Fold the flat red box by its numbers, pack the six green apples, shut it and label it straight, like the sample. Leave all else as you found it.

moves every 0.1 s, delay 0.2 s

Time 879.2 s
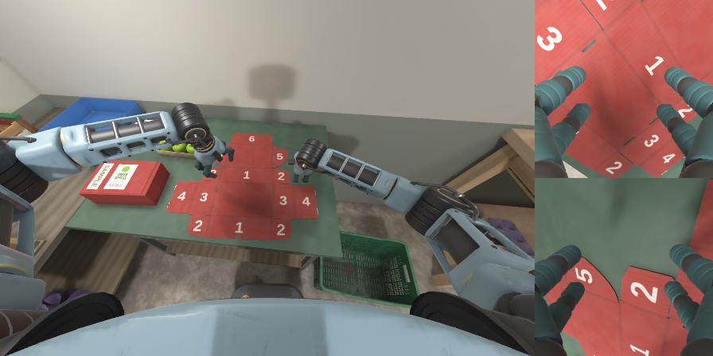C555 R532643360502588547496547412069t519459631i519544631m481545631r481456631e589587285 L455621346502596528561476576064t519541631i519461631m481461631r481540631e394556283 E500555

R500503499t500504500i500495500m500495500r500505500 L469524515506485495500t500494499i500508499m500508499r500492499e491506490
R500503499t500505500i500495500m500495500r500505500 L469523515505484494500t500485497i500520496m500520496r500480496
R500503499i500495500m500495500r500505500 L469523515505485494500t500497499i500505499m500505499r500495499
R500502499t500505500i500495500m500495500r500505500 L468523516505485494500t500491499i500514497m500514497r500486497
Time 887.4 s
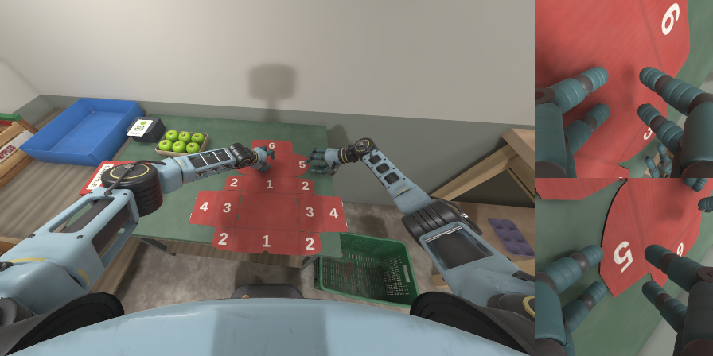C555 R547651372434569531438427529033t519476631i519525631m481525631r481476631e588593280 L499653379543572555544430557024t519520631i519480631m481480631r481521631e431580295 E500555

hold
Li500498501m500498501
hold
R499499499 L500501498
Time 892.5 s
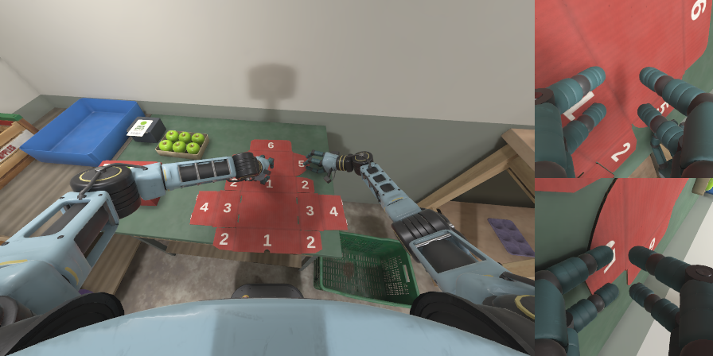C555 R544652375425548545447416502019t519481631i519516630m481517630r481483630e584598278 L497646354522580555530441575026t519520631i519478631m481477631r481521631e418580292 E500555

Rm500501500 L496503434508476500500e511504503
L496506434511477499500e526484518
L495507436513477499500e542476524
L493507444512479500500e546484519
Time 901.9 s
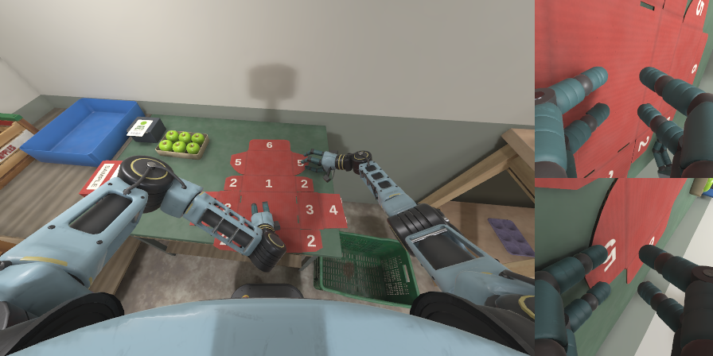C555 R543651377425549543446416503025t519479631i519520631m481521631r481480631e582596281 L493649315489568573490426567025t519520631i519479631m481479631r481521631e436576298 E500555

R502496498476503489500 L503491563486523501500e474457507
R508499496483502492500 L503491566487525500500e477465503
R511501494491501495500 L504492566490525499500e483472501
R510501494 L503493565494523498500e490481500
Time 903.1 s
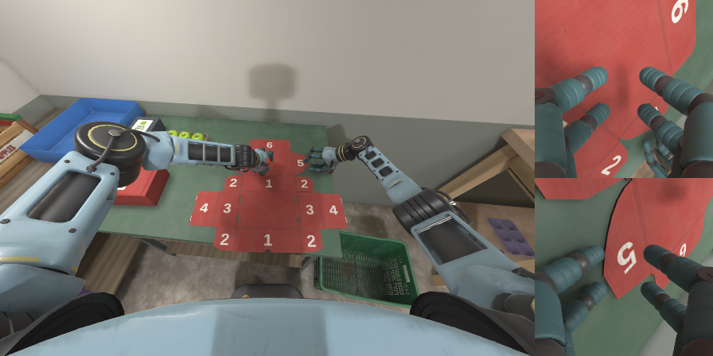C555 R546652375433569529436427527031t519476631i519524631m481524631r481476631e584590285 L497647374536575555540434564025t519520631i519479631m481479631r481521631e431562301 E500555

L499518510e513525496
L499520502e510524495
L499517499e508518495
Le505512497
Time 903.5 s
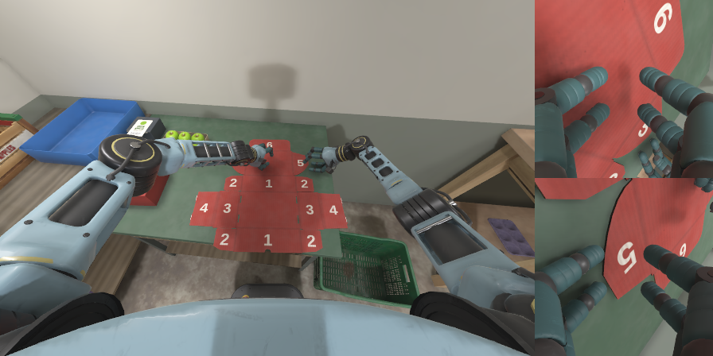C555 R546652375433569529437427527031t519476631i519524631m481524631r481476631e584590285 L497652380541572556542431558025t519520631i519479631m481479631r481521631e435569300 E500555

hold
hold
Li500497501m500497501
Lm500496501
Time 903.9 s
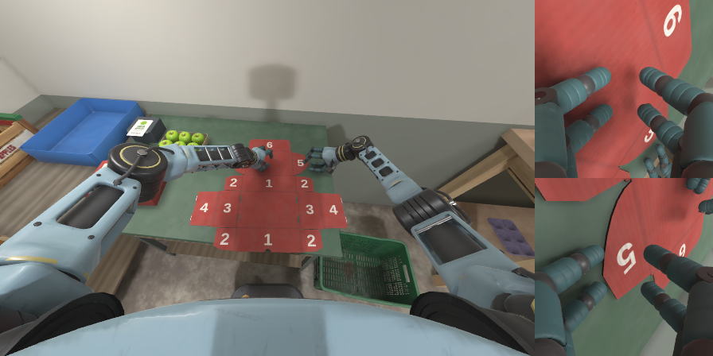C555 R546651375433569529437427526031t519476631i519524631m481524631r481476631e584590286 L497654381541572556542430558022t519520631i519482630m481482630r481521631e436571300 E500555

Li500496502
R499501500 L500504498m500495501
R498504500 L500506498500501500500i500495502
R496506501 L500507498i500494502m500494502e503510497
R495508501 L501507498i500493502m500493502e502511496
R494507501 Li500492502m500492502
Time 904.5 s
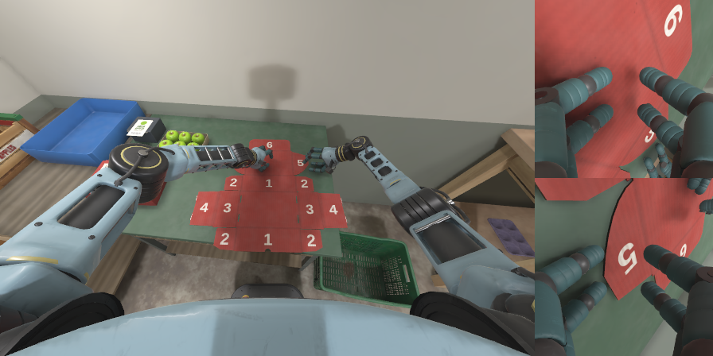C555 R545652375433569529437427526031t519476631i519524631m481524631r481476631e582590287 L497654381541572556543430558021t519520631i519483630m481483630r481521631e436572300 E500555

R493505501 Li500490502m500490502
R491504501 L502506498m500490503
R489503502t500497501r500498501 L503506499i500488503m500488503
R487502502 Li500487503
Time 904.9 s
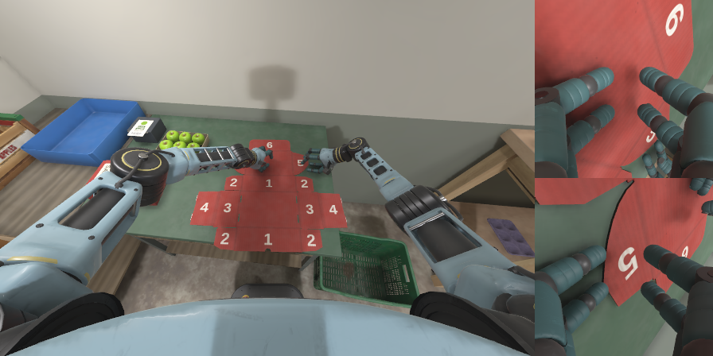C555 R544654376433569529436427526029t519479630i519524631m481524631r481478630e580590289 L497655382541572556543431558020t519520631i519484630m481484629r481521631e436574300 E500555

R485502502t500496501r500497502 Li500487503m500487504
R484503501 Li500486503m500486504
Rt500496500 Li500486503m500485504
Li500485504
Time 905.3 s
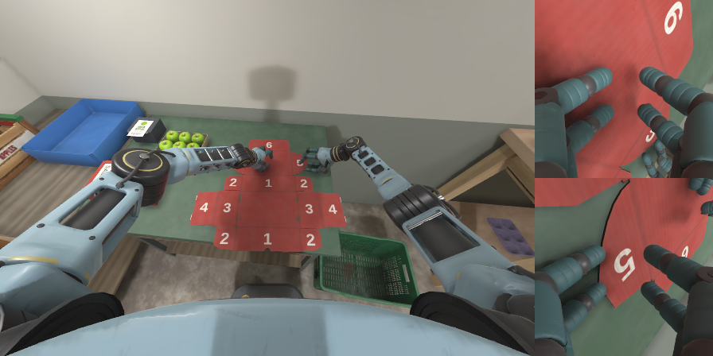C555 R541654378435570529436428527031t519477631i519524631m481524631r481475630e578590290 L497654382541572556543431558022t519520631i519483630m481483630r481521631e436574300 E500555

R489505499499499502500 Lm500485503
R490503499500499504500t500499500i500499500m500499500 Li500485503m500484503
R491500499501499507500t500505499i500492498m500492498r500507499 Li500485503m500484503
R491497498502499510500 Li500484503m500483503
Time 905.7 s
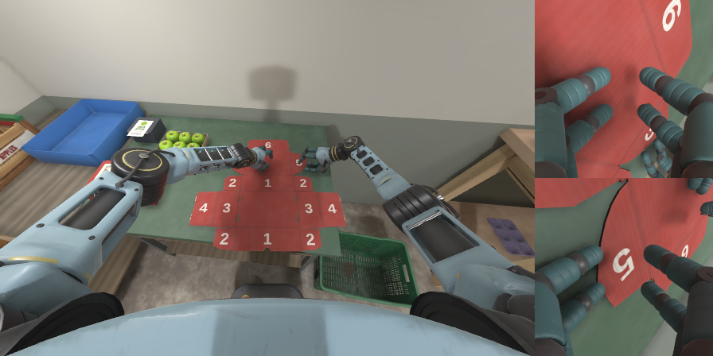C555 R541653378435570530436428527032t519475631i519524631m481524631r481474630e578590290 L497654382541572556543431558023t519520631i519481630m481482630r481521631e436574300 E500555

R491493498503498512500t500505499i500493498m500493498r500508499
R491490498504498512500t500497501i500505501m500505501r500504501 L501508498m500483503
R491486498503499510500r500506501 Li500484503m500482503
R490483499r500510500 Li500483503
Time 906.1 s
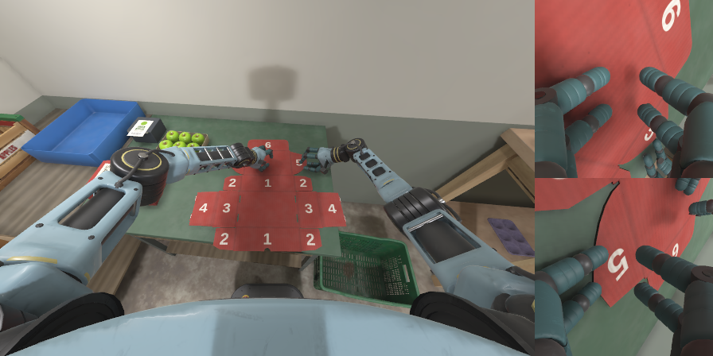C555 R541651377428562532443422524021t519480630i519517629m481517629r481469631e579591288 L497654382541572556543431558023t519520631i519481630m481481631r481521631e435573300 E500555

R489480499501499503500r500515499
R485477500500499500500r500518498e506502496 Lm500481503
R484477501499499497500r500509499
R485478501498500496500r500500499
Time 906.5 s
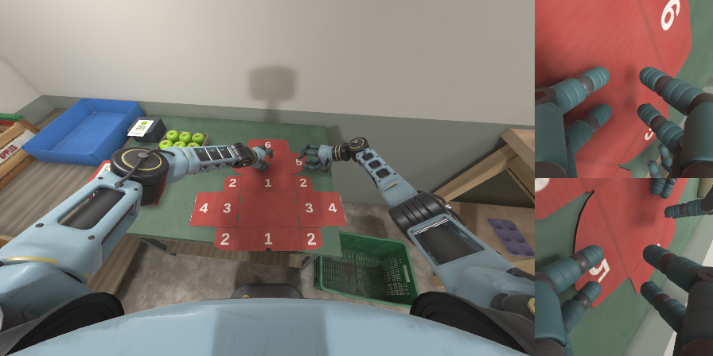C555 R538645377426559532446419523031t519476631i519524631m481523631r481477631e583592285 L498654382541572556543430558024t519520631i519481630m481481631r481521631e436573300 E500555

R485482501498500496500r500496500 Li500482504m500481503
R495491500497500495500 L501504496m500480503
R511504500496500493500 L501495496
R524518500497499493500 L500489496
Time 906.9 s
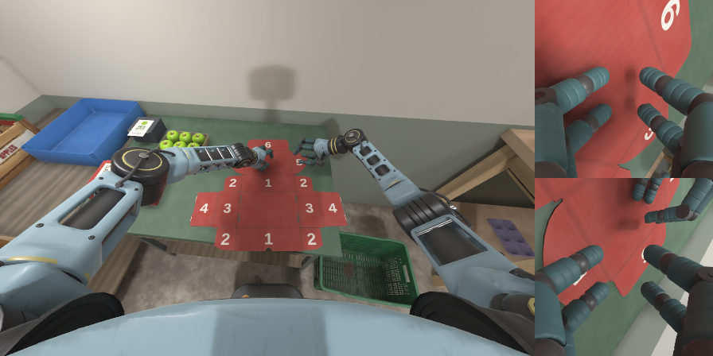C555 R533639377429563531442423525032t519476631i519524631m481524631r481477631e585591286 L498654382541572557543430558024t519520631i519480631m481480631r481521631e436573300 E500555

R528527499 L499485496
R521528498507498501500t500503499i500496499m500496499r500504499 L498486485498497501500i500489501
R510523500519497508500t500512496i500482494m500482494r500518494 L497488468495491502500i500496500m500495501
R503518501525497510500t500504499i500494499m500494499r500506499 L497489452493485503500i500510498m500511499
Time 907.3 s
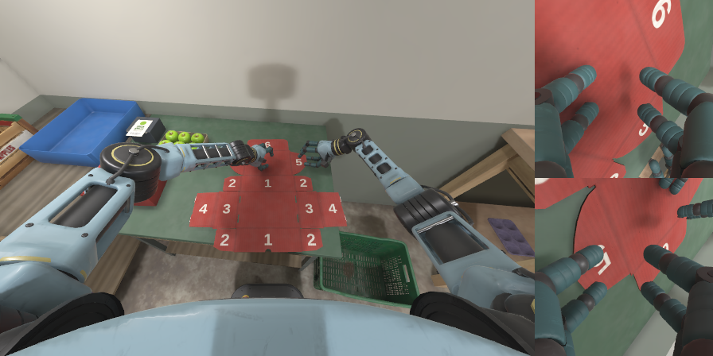C555 R541647376432567529438426525031t519476631i519524631m481523631r481477631e583590285 L497650380540573556543431559039t519520631i519465634m481464634r481521631e432570299 E500555

R499511501523498509500t500514496i500480493m500480493r500520493 L497489443492481504500i500514497m500516498
R499506500516499506500t500496502i500507503m500507503r500493503 L497491439492479504500i500513497m500515497e481498496
R499503499509499503500 L497493437494479504500i500508498e486500496
Rt500492503 L497496436497478503500e494505497
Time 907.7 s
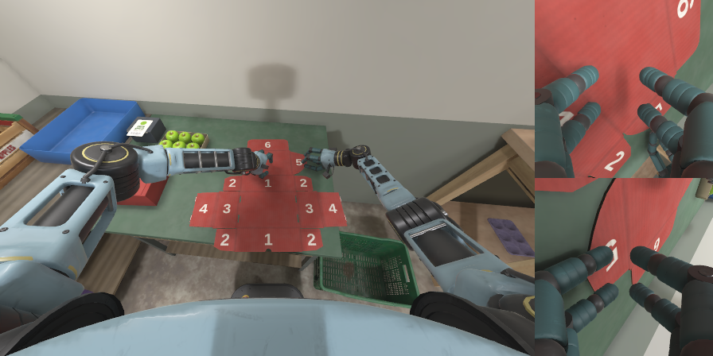C555 R542651377424550542446416503005t519487628i519509627m481508627r481491627e581595283 L496647363526579556532438572029t519520631i519475632m481475632r481521631e423569298 E500555

L497499435500478502500
L496502434504477501500
L496505434508476500500e511523495
L497506434511476500500e524518500
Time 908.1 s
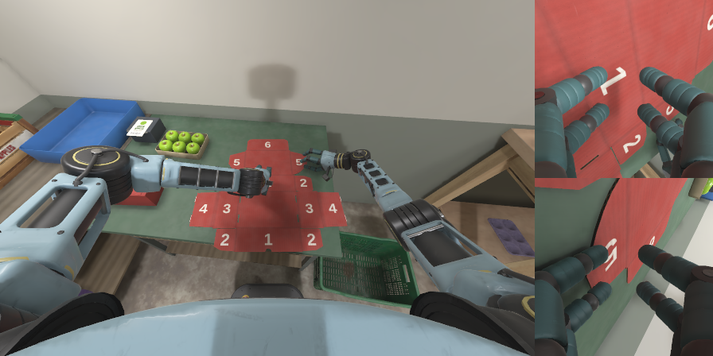C555 R542651377423548543447415499024t519480631i519520631m481520631r481480631e580596283 L495646342510580559514440579025t519520631i519479631m481479631r481521631e421571296 E500555

L497507435513477500500e538512504
R500499499 L497506443512479500500e543507505
L498505456510484500500e539504504
L498503471507489500500e529502502
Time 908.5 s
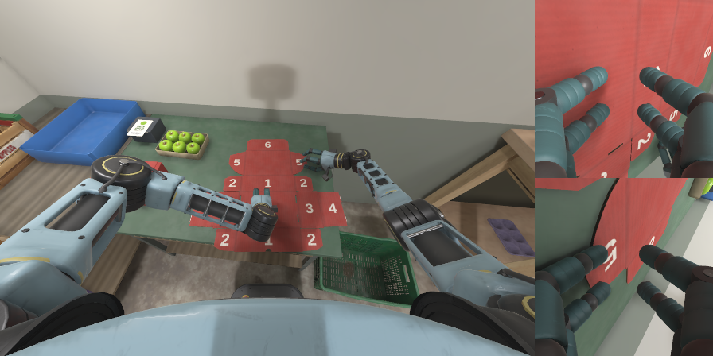C555 R542652378423548543447415499024t519480631i519520631m481520631r481480631e580595283 L494648321493571570494430571025t519520631i519479631m481479631r481521631e430577297 E500555

L498502484e517501501
L498501493
hold
hold
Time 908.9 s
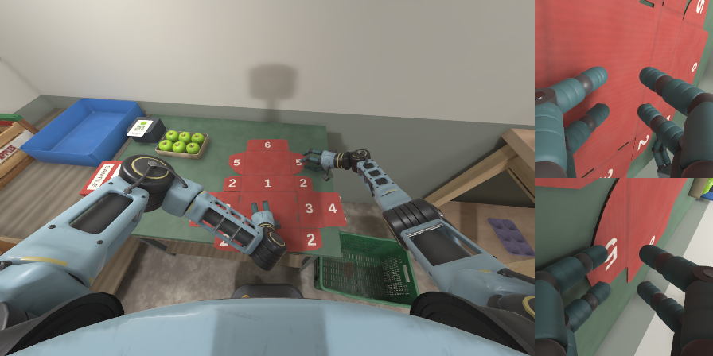C555 R542652378423548543447415499024t519480631i519520631m481520631r481480631e579595283 L493649314486567573487425565025t519520631i519479631m481479631r481521631e437577297 E500555

hold
R500499498 L500500499
R504499496500501500500 L502500498500501500500 B501500503
R509499493500502500500 L505500497500502500500 B502500508
R515499490500503500500 L508500496500503500500 B503500513
R518499488500504500500 L511500495500504500500 B504500516
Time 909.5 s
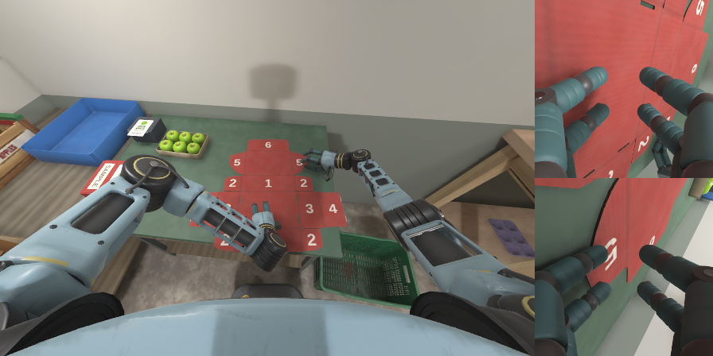C555 R543652377424548544447415500024t519480631i519520631m481520631r481480631e581596282 L494649314487567573488425566025t519520631i519479631m481479631r481521631e438577297 E500555

R520499487500504500500 L512500495500504500500 B504500517
R519499487500504500500 L512499495500504500500 B504500515
R516499489 L509499495 B503500512
R510499492 L506499496500502500500 B502500507
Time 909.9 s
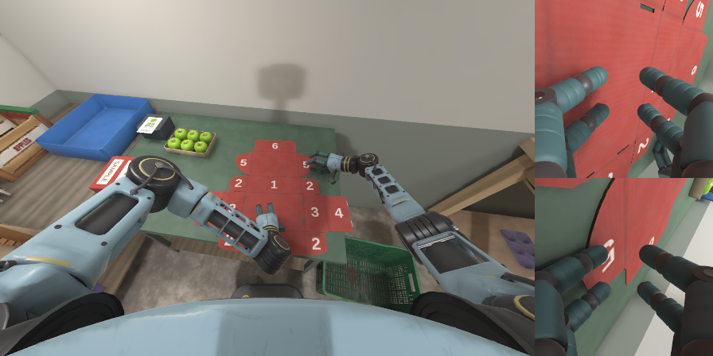C555 R550652373426548547447415503024t519480631i519520631m481520631r481480631e587599275 L498649312490567574491426566025t519520631i519479631m481479631r481521631e441578297 E500555

hold
hold
hold
hold
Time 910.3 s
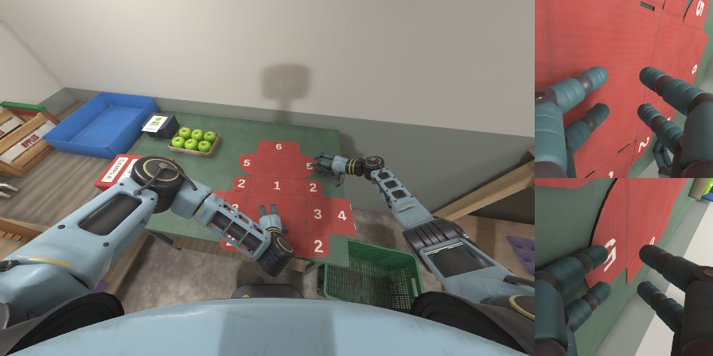C555 R553652372426548548447415503024t519480631i519520631m481520631r481480631e589599273 L500649311491567574492426566025t519520631i519479631m481479631r481521631e442578297 E500555

R499499499
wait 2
R497496499490501496500t500498500i500502500m500503500r500498500 L501496518496507500500e495476509
R495494500480502493500t500496500i500504500m500504500r500496500 L503492538491514500500e485461513
R498494499475503490500 L504490556487519501500e476454513
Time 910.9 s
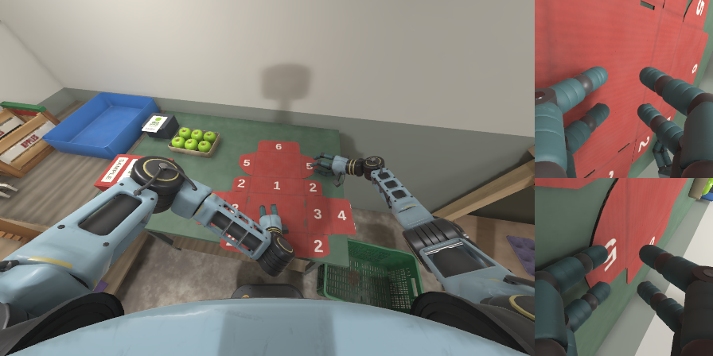C555 R552652372427550547446416505025t519479631i519521631m481520631r481479631e590599274 L500649313492568573494426567025t519520631i519479631m481479631r481521631e442576298 E500555

R503498497477503491500t500498500 L504490563486522501500e472461508
R508502495484502493500i500501500 L505491566487523501500e478466505
R508505494 L506491566490524500500e485473503
R504508496 L506493564494523498500e490483501
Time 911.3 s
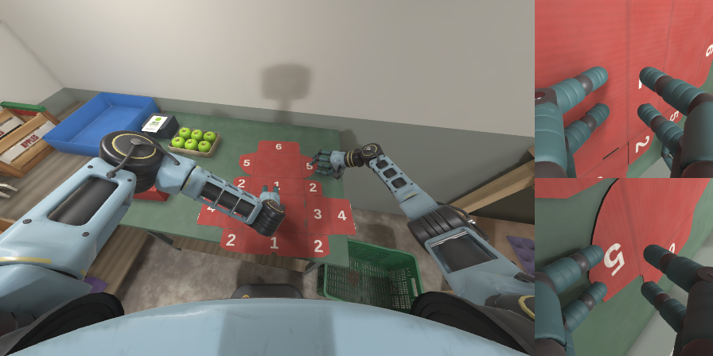C555 R553651371434567533439426528032t519476631i519524631m481524631r481476631e591593278 L502647332507578562512438577025t519520631i519479631m481479631r481521631e434562301 E500555

R499509498 L505496561498522497500e497490501
R497507499 L504499559502521496500
L503501557505520496500
Rr500498501 L504503557507519495500
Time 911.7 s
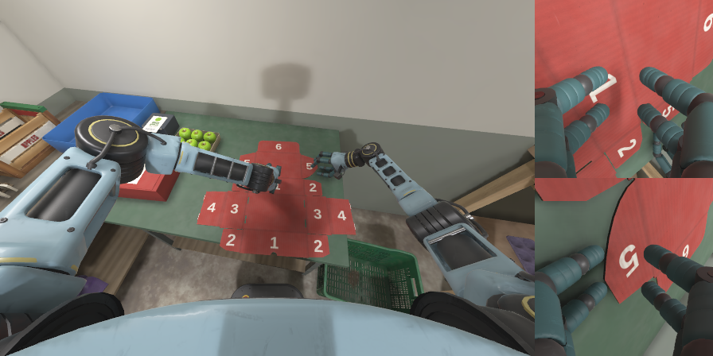C555 R554654371435569532438428530030t519478631i519524631m481524631r481478630e590593280 L505646354523581554531441575025t519520631i519479631m481479631r481521631e433558302 E500555

Rt500497501 L504505554509518495500e514520498
Rr500497501 L503504546508516495500e513523497
Rt500496501r500496501 L501505536507512496500e514522496
Rt500495501r500495501 L500510522505507497500e512523496
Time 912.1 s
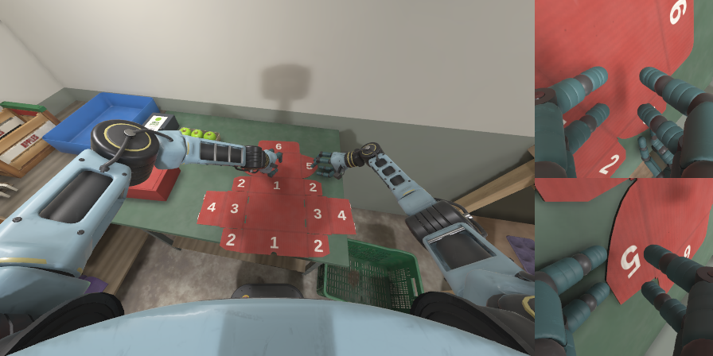C555 R554654371435569532438428530029t519479630i519524631m481524631r481479630e590593280 L507647372539575553543434562025t519520631i519479631m481479631r481521631e437562302 E500555

Rt500494502r500494502 L500516511e510525494
L500519503502501500500e507525493
Rt500494502r500494502 L499517500
Rt500494501 L498514499
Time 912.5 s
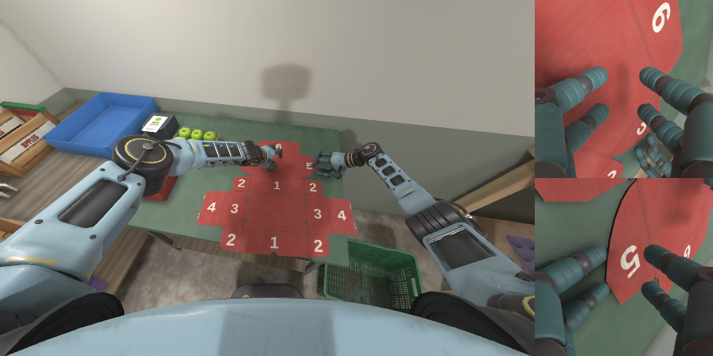C555 R554654371435569532438428530030t519478631i519524631m481524631r481478631e590593280 L507651378544572554545431556025t519520631i519479631m481479631r481521631e440570300 E500555

Rt500493501r500493501 L498511499
L499507499
hold
Li500496501m500496502
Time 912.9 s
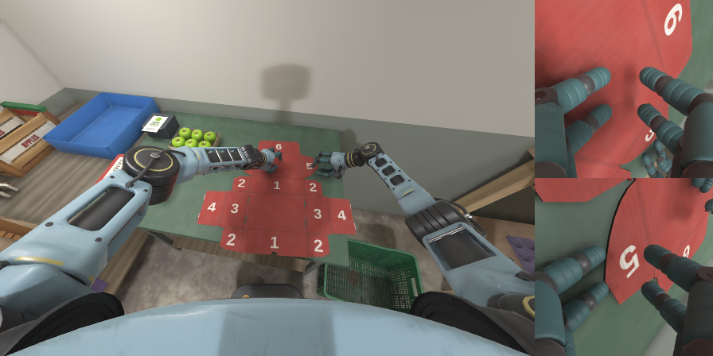C555 R554654371435569532438428530031t518477631i519524631m481524631r481477631e590593281 L507654379543572554545431556021t519520631i519483630m481483630r481521631e442573300 E500555

Rt500493501 Li500495502m500495502
Rt500493502r500493502 Li500494502m500494502
Li500493502m500493502
L500505499i500492503m500492503
Rt501493501r500493501 L500507499i500491503m500491503
R497504500 L500510499i500490503m500490503
R494504500t501492501 L500512499i500489503m500489503
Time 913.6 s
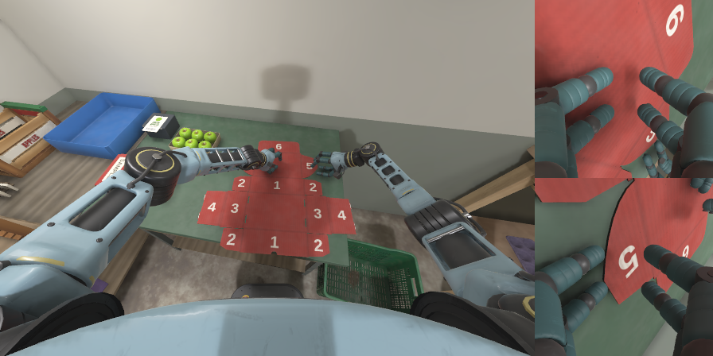C555 R554653372435569532438428530031t518477631i519524631m481524631r481477631e590593281 L507654379543572554545431556021t519520631i519484630m481484630r481521631e442574300 E500555

R491504501r500493501 L501513500i500487503m500487504
R490505502 Li500485504m500485504
R489505503t500494501 L502511501i500483504m500482505
R489506504 L503511501i500481505m500481505
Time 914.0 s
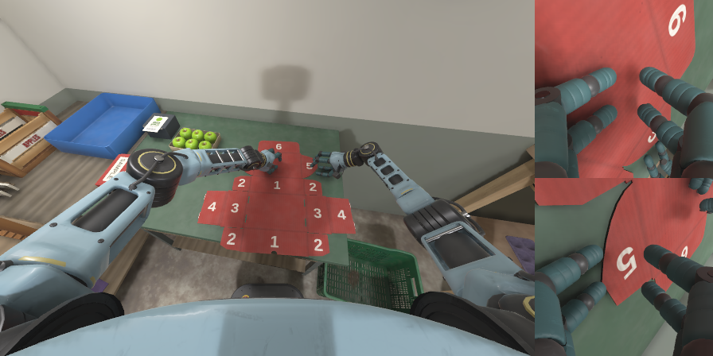C555 R553653372435569532438428530033t519475631i519524631m481524631r481475631e589593283 L507655380543572554545430556018t519520631i519487629m481487629r481521631e443575301 E500555

R489506503r500496501 Li500479505m500479505
R490506503t500503499i500494499m500494499r500505499 L504511500i500478505m500478505
Rt500507498i500491498m500491498r500511498 Li500477505m500476505
Li500476505m500475505
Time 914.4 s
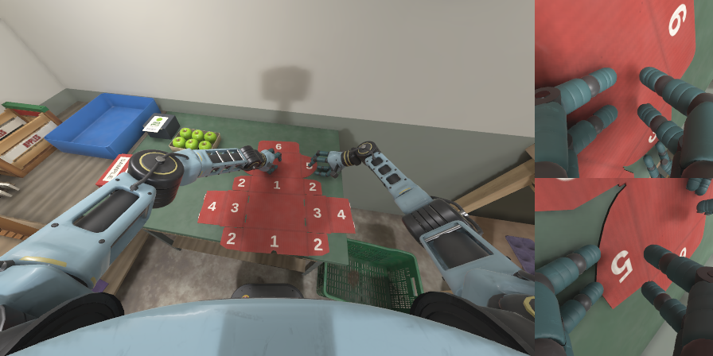C555 R552653373436570532437428530035t519473631i519524631m481524631r481472631e589593283 L507655380543572555546431556018t519520631i519486629m481486629r481521631e443575301 E500555

R491505503 Li500475504m500474505
Rt500497501i500507501m500507501r500502501 L504512500i500474504m500473505
Ri500508502m500508502r500502503 Li500473504m500472505
Li500473504m500472505
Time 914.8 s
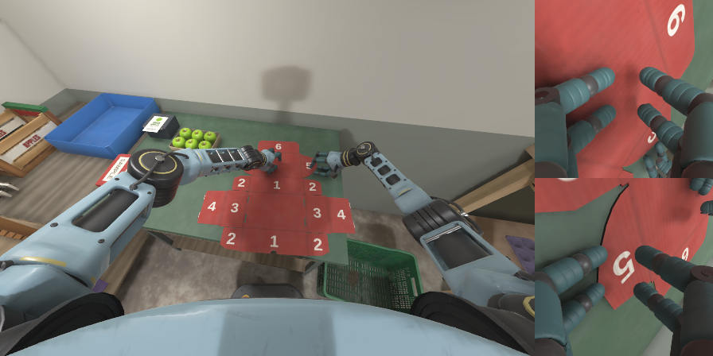C555 R552654373437570533437429531020t519480630i519516629m481516629r481475629e589593283 L507655380543572555546431556020t519520631i519484629m481485629r481521631e443575301 E500555

Rr500504503 Li500472504m500471505
R491505503500498503500 L503514499m500471504
R491505503502498507500r500505502 Li500472504m500470504
R491505502504498511500 Li500471503m500470504
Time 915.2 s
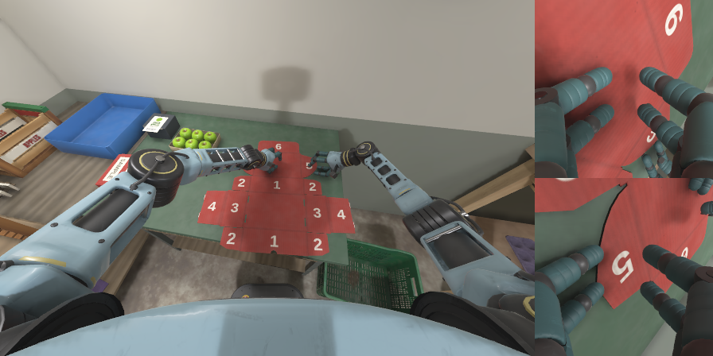C555 R552653373437570533437429531031t519476631i519524631m481523631r481474631e589593283 L507654381543572555546430555022t519520631i519482630m481483630r481521631e443575301 E500555

R491504502506498514500r500506501 Lm500469503
R490504502506498515500 Li500471503m500469503
R490502502505498514500r500507501 Li500470503m500468503
R489499503504498511500r500508501
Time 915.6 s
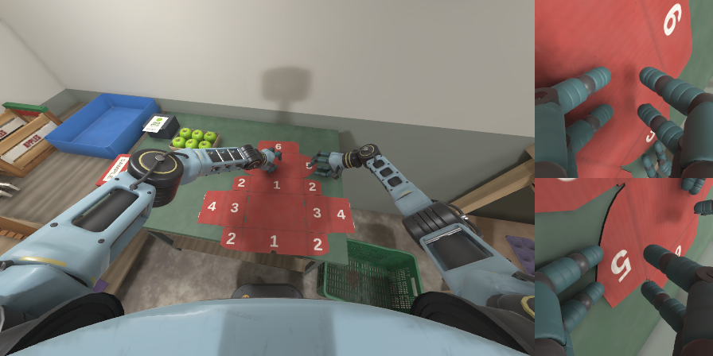C555 R552653373431563536443422527032t519476631i519524631m481524631r481473631e588595282 L507654381543572555546430555022t519520631i519482631m481482630r481521631e442574301 E500555

R488497503502498508500r500509501 Lm500467503
R487494503r500511500 Li500469502
R487491504500498504500r500514499 Lm500466502
R487488504499498502500r500518498
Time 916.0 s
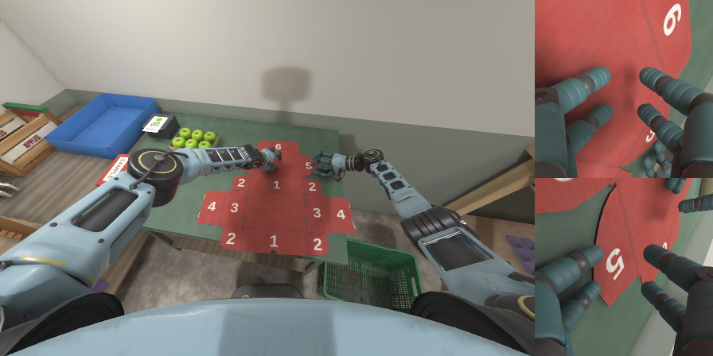C555 R552651372426555538450417524032t519476631i519524631m481524631r481468633e588596281 L507654381543572555546430555023t519520631i519481631m481482631r481521631e442574301 E500555

R487486504499498500500r500522497 Li500468502m500466502
R487486504499498499500r500525495 Lm500466502
R488490504r500528494 Lm500465502
Rr500529493 Li500468502
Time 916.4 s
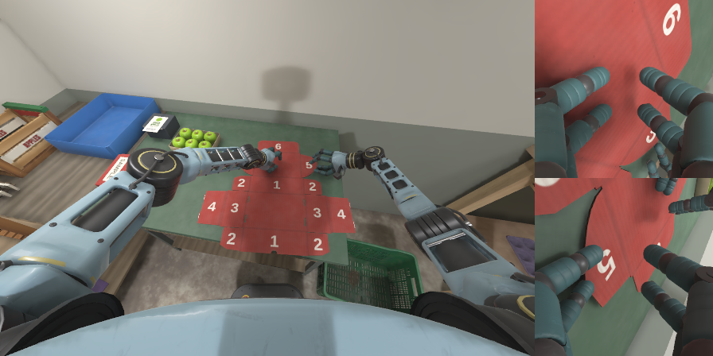C555 R551647372427557537449418525032t519476631i519524631m481524631r481464634e591595279 L507654381543572555546430555024t519520631i519481631m481481631r481521631e442574301 E500555

Rr500502499
R501501502500500501500r500490502
Rr500487503 Li500467502
Lm500464502
